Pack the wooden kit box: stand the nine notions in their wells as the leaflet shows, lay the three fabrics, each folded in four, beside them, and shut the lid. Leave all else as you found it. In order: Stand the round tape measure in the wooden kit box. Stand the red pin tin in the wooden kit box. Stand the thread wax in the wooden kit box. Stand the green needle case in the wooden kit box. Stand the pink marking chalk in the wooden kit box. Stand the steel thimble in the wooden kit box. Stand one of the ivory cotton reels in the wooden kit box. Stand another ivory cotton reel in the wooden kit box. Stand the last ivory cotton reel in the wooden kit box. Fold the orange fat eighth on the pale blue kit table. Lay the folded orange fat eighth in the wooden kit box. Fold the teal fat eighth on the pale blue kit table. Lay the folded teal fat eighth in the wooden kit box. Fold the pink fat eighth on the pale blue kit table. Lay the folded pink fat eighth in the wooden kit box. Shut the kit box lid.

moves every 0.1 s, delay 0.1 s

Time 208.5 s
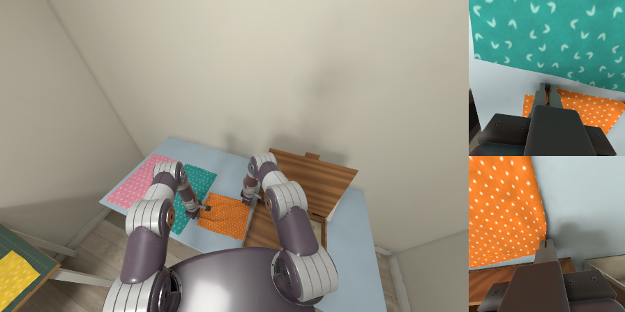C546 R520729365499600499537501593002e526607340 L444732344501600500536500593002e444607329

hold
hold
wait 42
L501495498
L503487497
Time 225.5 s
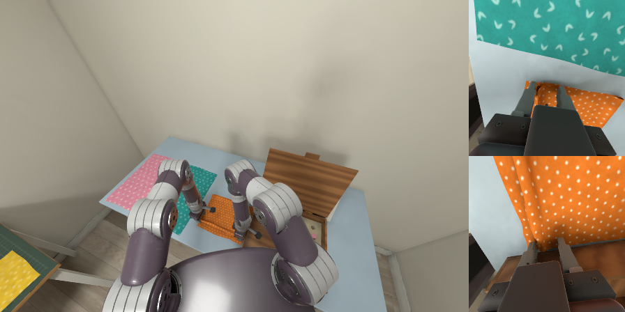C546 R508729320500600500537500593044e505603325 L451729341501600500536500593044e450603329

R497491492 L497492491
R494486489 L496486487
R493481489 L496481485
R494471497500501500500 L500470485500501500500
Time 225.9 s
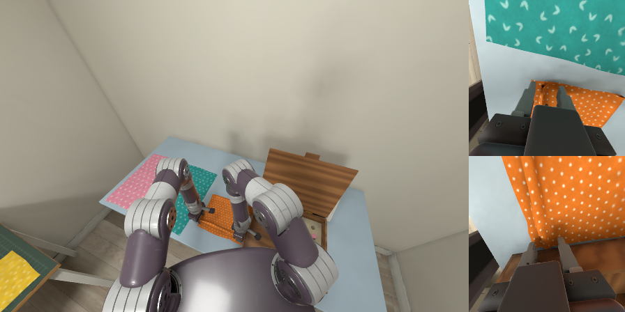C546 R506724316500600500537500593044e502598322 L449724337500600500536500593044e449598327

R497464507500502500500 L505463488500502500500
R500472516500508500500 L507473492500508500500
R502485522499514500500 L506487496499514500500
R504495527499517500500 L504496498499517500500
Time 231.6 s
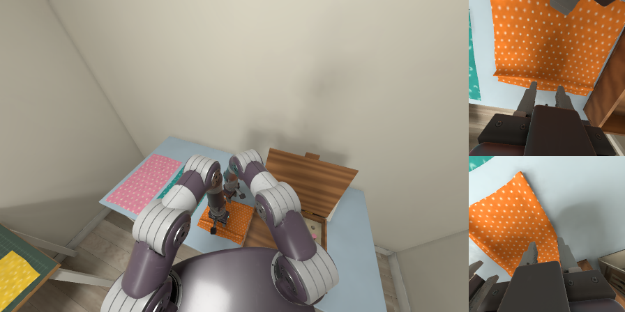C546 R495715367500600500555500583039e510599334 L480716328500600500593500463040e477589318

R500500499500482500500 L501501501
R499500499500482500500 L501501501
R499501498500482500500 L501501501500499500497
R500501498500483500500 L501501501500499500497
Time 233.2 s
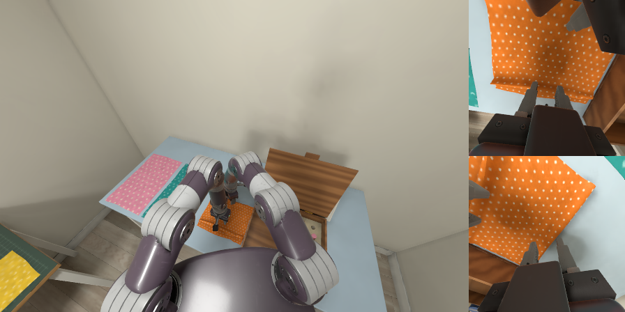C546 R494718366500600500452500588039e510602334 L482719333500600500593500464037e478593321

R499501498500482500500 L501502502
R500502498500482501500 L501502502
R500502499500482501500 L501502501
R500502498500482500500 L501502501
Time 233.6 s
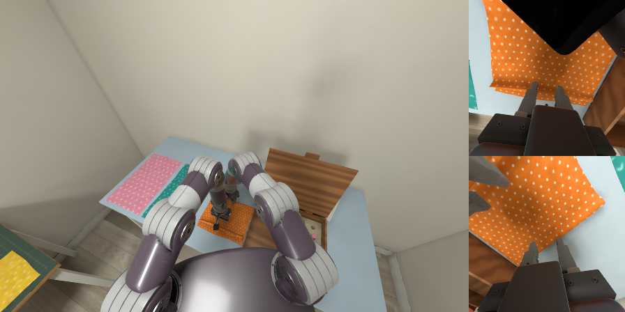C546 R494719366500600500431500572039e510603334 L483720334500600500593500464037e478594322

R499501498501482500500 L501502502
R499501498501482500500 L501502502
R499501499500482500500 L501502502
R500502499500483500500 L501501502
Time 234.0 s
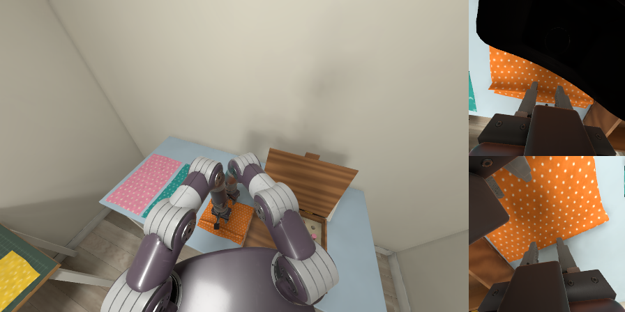C546 R493720366500600500414500552039e509603334 L483721335500600500593500464037e478596322

R500501499500486500500 L501501502
R500500498500492500500
R500499499500497500500
R500499499
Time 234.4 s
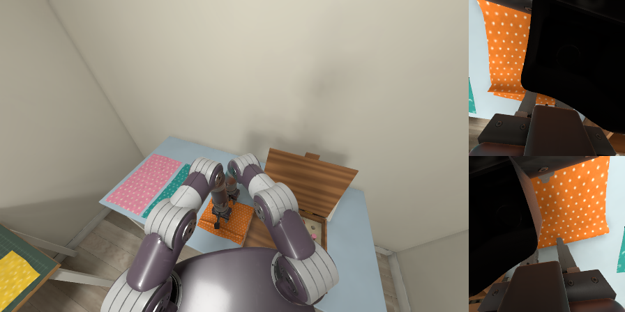C546 R493721366500600500409500543039e509604334 L483722336500600500593500464037e478596322

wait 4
R499498499
hold
hold
hold
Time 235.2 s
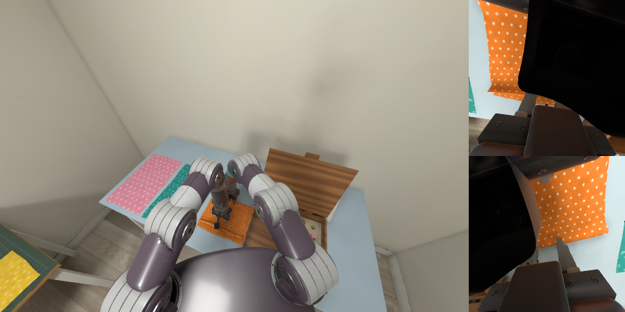C546 R493720366500600500410500543039e509604333 L483722336500600500593500464037e478596322

R500500499500497500500
R500500499500494500500 L501500500
R500500499500495500500
hold
hold
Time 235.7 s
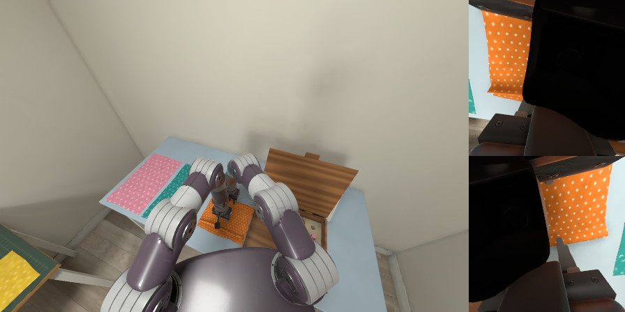C546 R493721366500600500407500537039e509604333 L483722336500600500593500464037e478596322

hold
R500514499 L499514499500501499500
R500529500 L499528499
R500530500500499500500 L499529499
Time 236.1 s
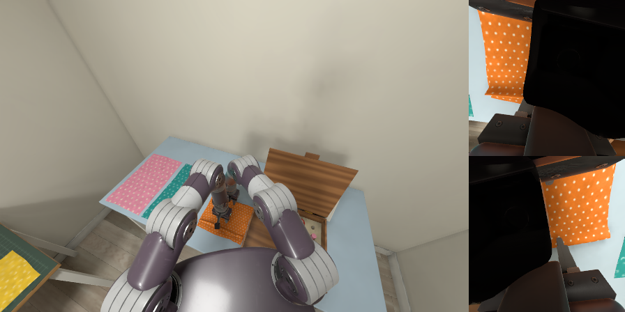C546 R493728366500600500407500537039e509610334 L483729336500600500593500463037e478602324

R500520500 L500519499
R500510498501500501497 L500509498
R501505496500500500496
hold
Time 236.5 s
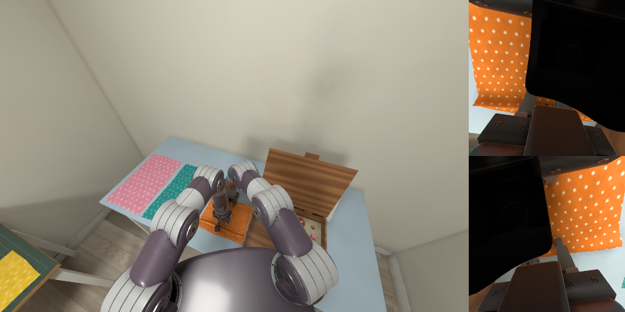C546 R493731367499600501407499537035e509614335 L483732337500600500593500463037e478607325

R501505498499500500503 L500504499
hold
hold
R501505497500500500490 L500504499500500500490
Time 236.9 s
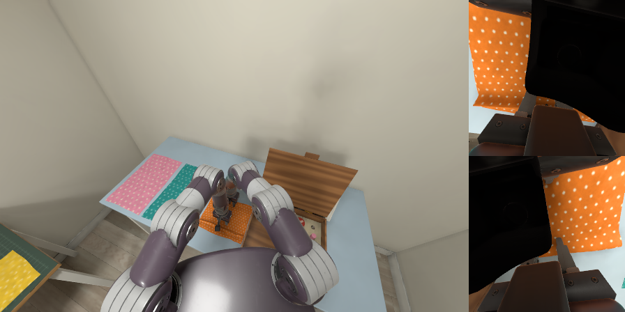C546 R493731367499600501407499537037e509614335 L483732337500600500593500463037e478607325

R501505497500500500490 L500504498500500500490
R501505498500500500490 L500504498500500500490
R501505498499500500490 L500504498500500500490
R501505498499500500490 L499504498500500500490
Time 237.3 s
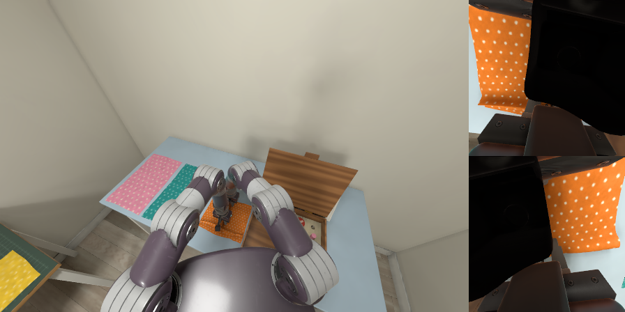C546 R493731367499600501407499537011e509614335 L483732337500600500593500463014e478607325

R501505498500500500490 L499504498500500500491
R501505497500500500495 L499504498500500500493
R500505497499500500495 L500504498500500500495
hold
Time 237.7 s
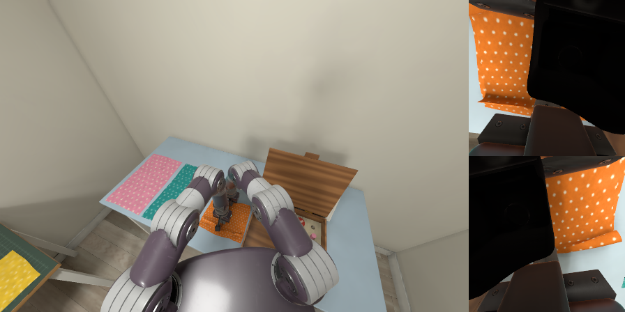C546 R493731367499600500407499537002e509614335 L483732337500600500593500463002e478607325

hold
hold
R500505498500500500500
hold
hold
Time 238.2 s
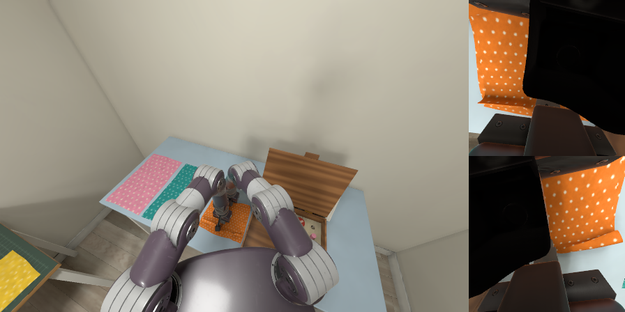C546 R493731367500600501407499537002e509614335 L483732337500600500593500463002e478607325

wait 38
R500505498500500500536 L499504499500500499536
hold
L499504498500500500500
hold
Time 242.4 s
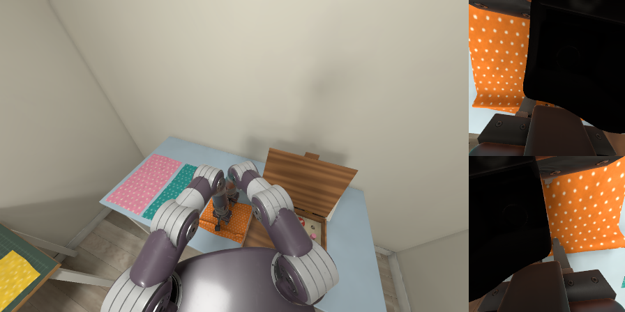C546 R493731367499600501407499537037e508614335 L483732337500600500593500463037e478606325

hold
hold
R502496497499500500500 L499494497
R503488498 L497484493
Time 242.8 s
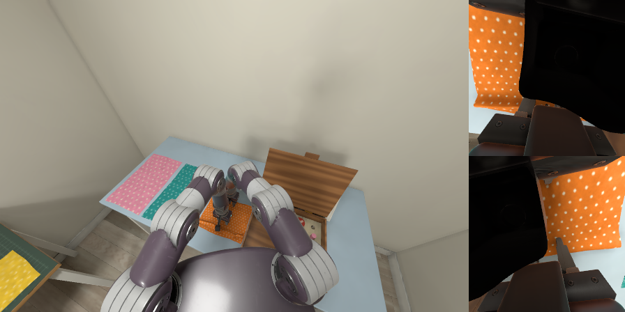C546 R493730366500600500407500537038e509614335 L483731336500600500593500463038e478606324

R503483503499500499500 L493479483
R504484506 L488482469
R505491508 L485491460
R505500508 L485501460
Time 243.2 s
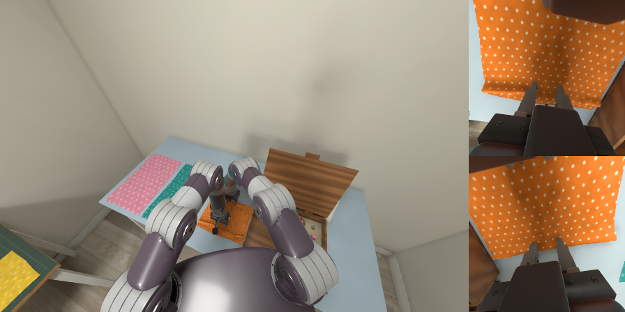C546 R494725368500600499407501537038e510609335 L480725328500600501593500463038e478598322

R504510507 L489512471
R502516505 L494518485
R501517501 L497519494
R500513499 L499515498
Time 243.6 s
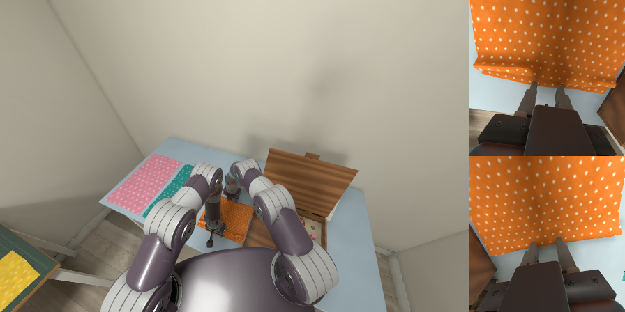C546 R496730371501600499407501537038e511616336 L476731318500600500593500463038e478604322

R499509498 L500510499
R500511497500501500500 L500508499500500500500
hold
L500509500
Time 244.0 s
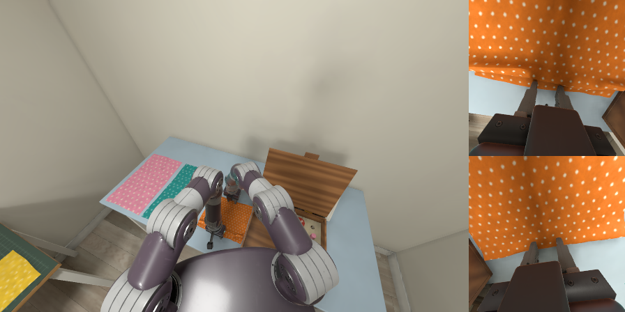C546 R495731373499600500407499537038e511617338 L476732319500600501593500463038e477606324

hold
hold
R501511498499500499490 L500509500499500500490
R501511498499500499490 L500509500499500500490
R501511497499500499490 L499509499499500500490
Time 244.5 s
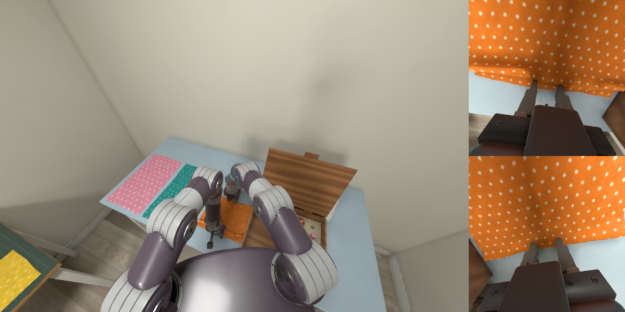C546 R495731373499600500407500537029e511617338 L476732320500600501593500463029e477606324

R502511497499500499490 L499509499499500500490
R502511497499500499490 L499509499499500500490
R502511497500500499490 L499509499499500500490
R502511497500500499492 L499509499499500500494
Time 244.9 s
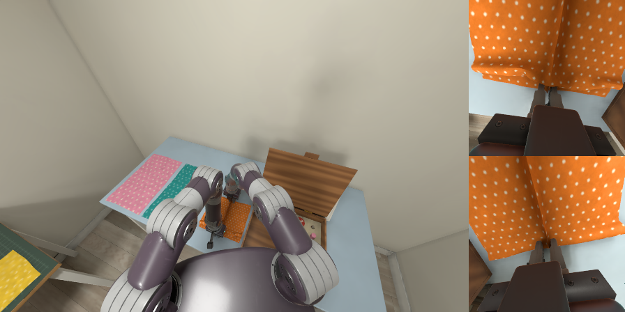C546 R495731373499600500407500537013e511617338 L476732319500600501593500463011e477606324

R502511497499500499494 L499509499499500500495
R502511497499500499495
R502511497499500499495
hold
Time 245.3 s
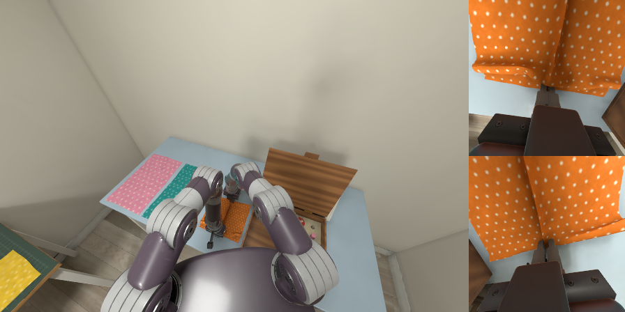C546 R495731373500600500407500537008e511617338 L476732319500600501593500463004e477606324

hold
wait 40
R502506496 L499503499
R501500496500500499500 L499497499
R500491496 L499489499
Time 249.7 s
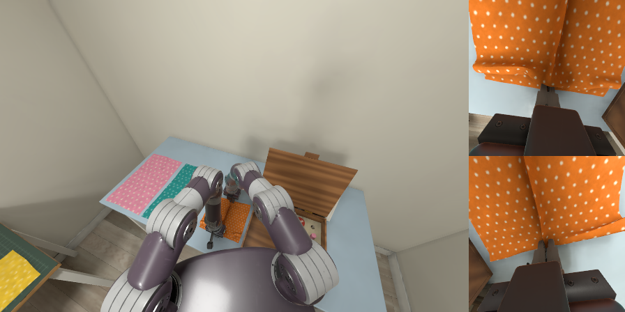C546 R496730371500600499407501537006e511616336 L476731318500600500593500463002e477605322

R499481496501500500500 L499479499499500500495
R497471495503500499500 L497471496
R495467495505500498500 L495468495
R494466496505499497500 L494467496
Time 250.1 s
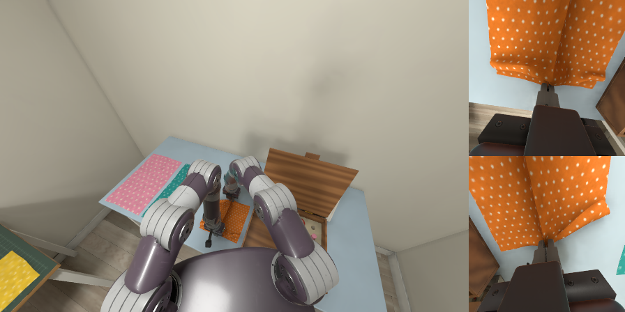C546 R494721370501600503407500537002e509605334 L475721317500600499593499463002e476594321

R494465497505499498500 L494466497
R494466496505500498500 L494466497
R494466496505500498500 L494466496
R494469495504500498500 L495469495
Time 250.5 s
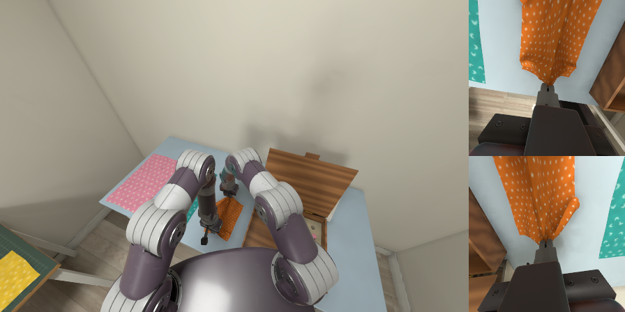C546 R492704368504599512407500537002e507591329 L472705316501600499593499463002e472580316

R495471496503500498500 L495472496
R496477497503500498500 L496477497
R497483498 L497483498
R499491498501500499500 L499491498
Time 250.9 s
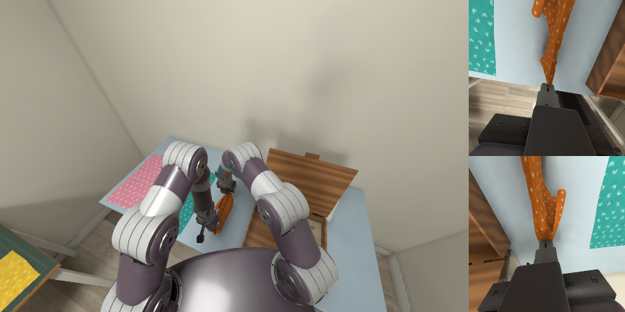C546 R490696367506599516407500537002e507583325 L471696315500600499593499463002e470570312

hold
L500500499500500501500
hold
hold
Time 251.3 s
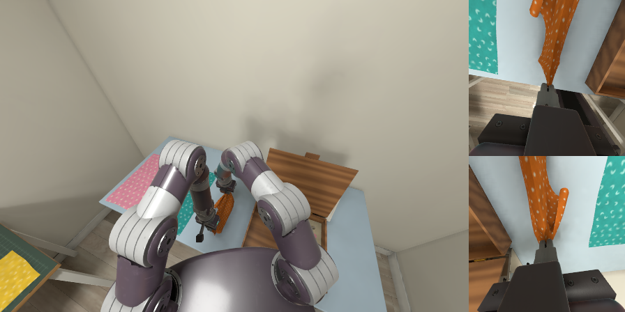C546 R490695367507598516407501537002e506582324 L471696315500600499593500463002e469569311

hold
hold
hold
hold
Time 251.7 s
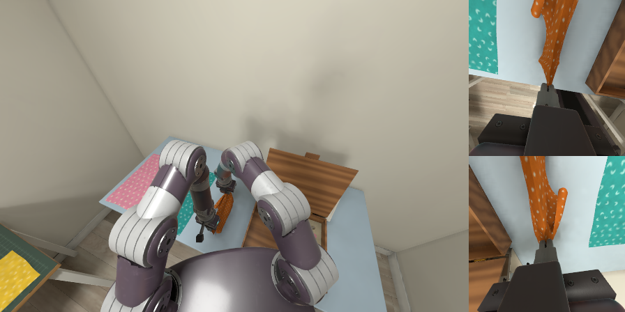C546 R490695367507598516407501537002e506582324 L471696315500600499593500463002e470569312

hold
hold
hold
hold
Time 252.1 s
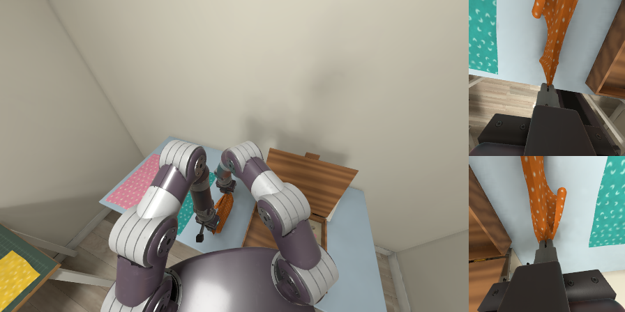C546 R490696367507598516407501537002e506582324 L471696315500600499593500463002e470569312

hold
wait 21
B499498500
B495491500
L501499499 B488479501
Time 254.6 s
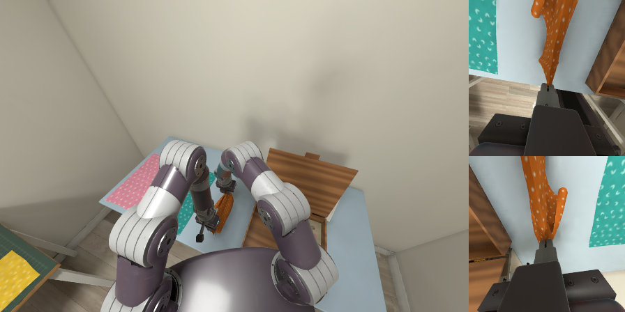C546 R491696367507598516407501537002e507582324 L472697315500600499593499463002e470569311

Re500501500 Le501500504 B481466501
B475456500
B471449500
B469446500
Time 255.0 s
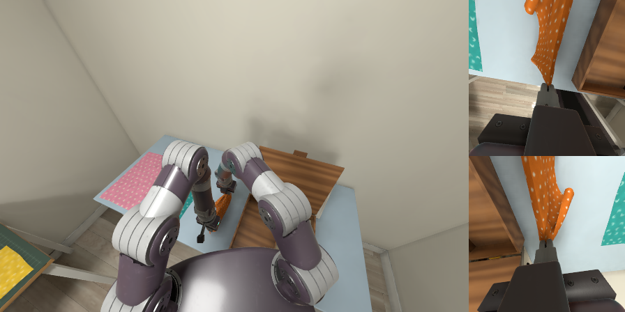C546 R491696367507598516407501537002e507583324 L471697315499600499593500463002e471570312

B469445500
B470448500
B474456500
B479464500
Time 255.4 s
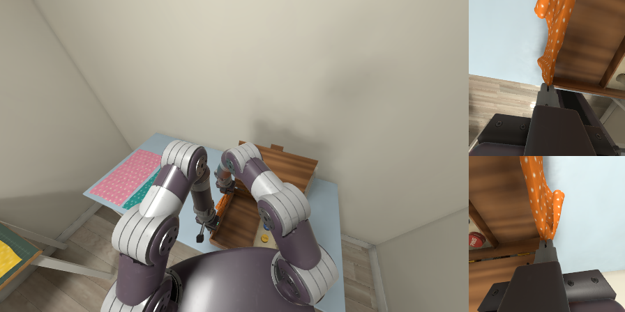C546 R489696368506599516407500537002e503583326 L470697315499600499593501463002e466570314

B487476500
B494488500
hold
hold
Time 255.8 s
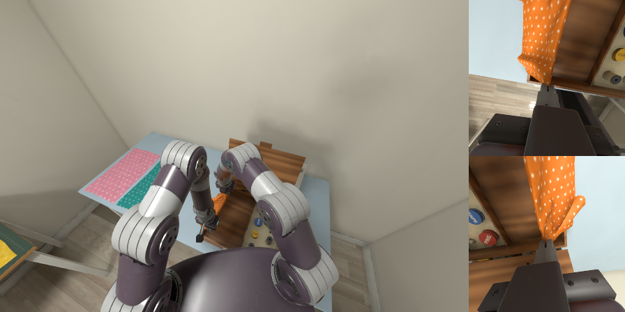C546 R489696368507598516407500537002e505583325 L470697315499600499593500463002e468570313

hold
hold
hold
hold
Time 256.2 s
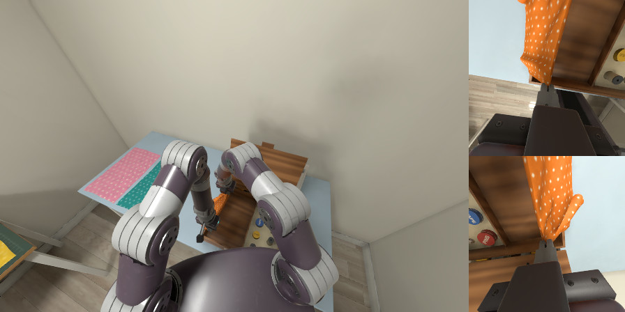C546 R490696367507598516407501537002e506583324 L471697315500600499593500463002e470570312

hold
hold
hold
hold
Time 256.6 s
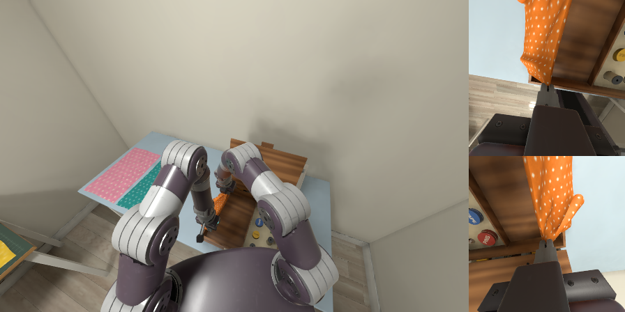C546 R490697367507598516407501537002e507583324 L471697315500600499593500463002e470570312

R503505498 L503506498
R506513498 L506513498
R508521498 L508520499
R510525498 L510525499
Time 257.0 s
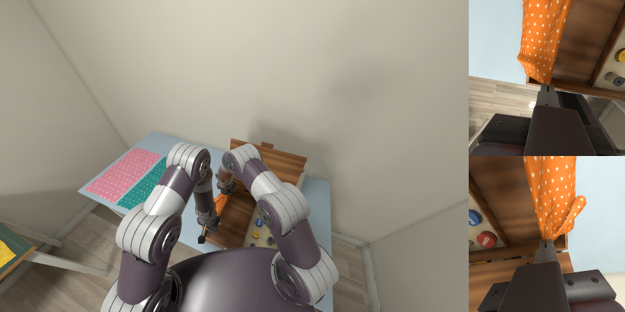C546 R492702367507599516407501537002e507587326 L472702315499600499593500463002e473575315

R511527497 L511528498
R512527497 L511527497
R512527496 L512527496
R512526495 L513526496
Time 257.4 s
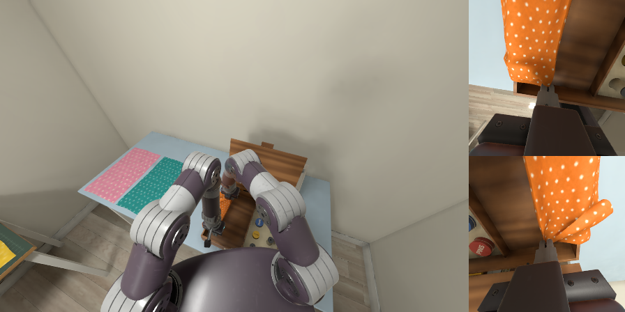C546 R497715366507599516407501537002e508596329 L478716314499600499593501463002e479587317

R513525495 L514526496
R515525494 L515525495
R518521492 L518522492
R520517491 L520517491
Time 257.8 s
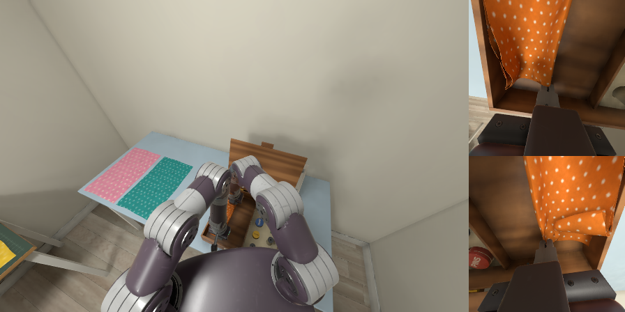C546 R504725364507598516407501537002e511604330 L485726311499600499593501463002e486598316

R521512490 L521512490
R519508491 L520507491
R518505491500500500500 L518504492
R516503492 L516503493
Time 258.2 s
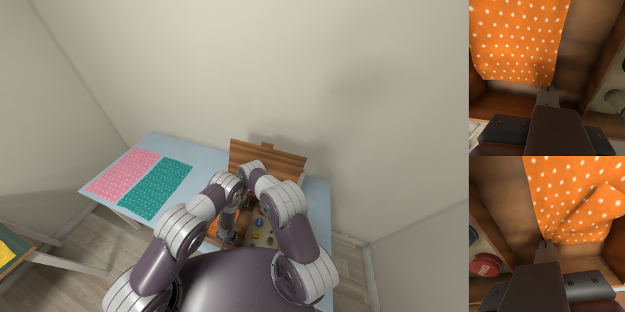C546 R512728361507598516407500536002e516607329 L492729309499600499593501463002e494602312

R513502494 L513502494
R510502495 L510501495
L505501497
hold
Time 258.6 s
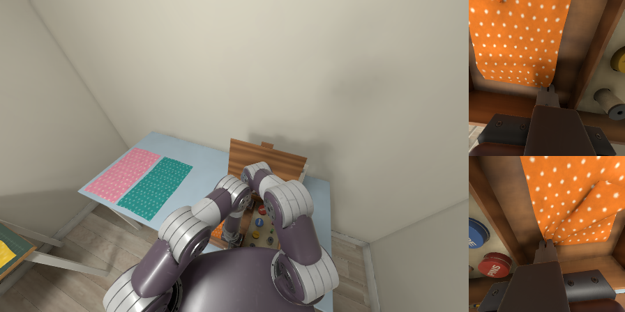C546 R515729360507598516407500536002e519607328 L496730307499600499593501463002e498603309

hold
hold
R500501498500500500515 L500499499500500500515
hold
